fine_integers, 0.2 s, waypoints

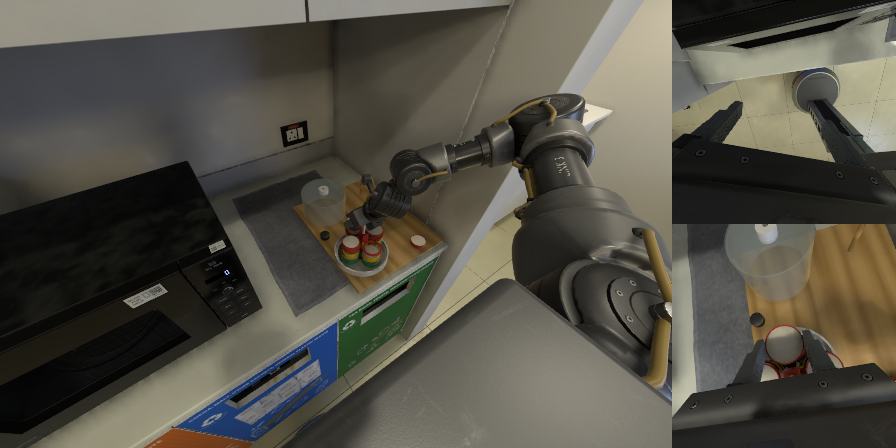R 536 -373 1052, 58 1 -81, 1 -100 0, 51. L 351 330 1320, 0 0 -100, -34 -94 0, 110. Base. Head -32 46. Camera 118 -42 1585, 59 -37 -72, -53 -85 0
53606,-37289,105178,-29837,-188,-9605,5080,35053,32979,132039,30904,-5467,-1,11000,0,0,0,-5569,8026

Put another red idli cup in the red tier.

53585,-37342,104176,-29835,-191,-9608,4784,35075,32969,132038,30904,-5467,-3,11000,2,0,0,-5566,8026
